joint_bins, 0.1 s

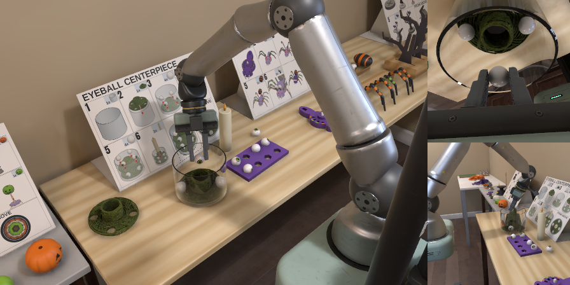R joints -5 32 4 100 15 69 33, 479 123 129, -36 23 -90, -54 -84 0, 27. Torso joints 508. Base. Camera -196 608 788, 63 -50 -60, -64 -76 -4

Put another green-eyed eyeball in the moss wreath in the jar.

127 129 128 131 129 124 128 0 128 128 128 128
